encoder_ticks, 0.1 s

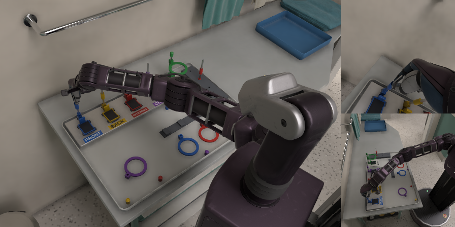R joints 71 17 -65 54 38 -66 60, 702 -117 887, 5 13 -99, 93 -36 0, 0, tips 12 33 104, 13 47 105, 5 36 59, -8 35 52, -18 33 48. Torso joints 635. Base. Camera 49 306 1684, 35 -55 -76, -80 -60 7
2857,2246,1303,2657,2479,1297,2734,0,12,33,104,13,47,105,5,36,59,-8,35,52,-18,33,48,635,0,0,2048

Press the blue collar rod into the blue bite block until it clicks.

2849,2248,1303,2656,2475,1305,2734,0,13,35,104,13,45,105,5,36,59,-8,34,53,-18,33,48,635,0,0,2048
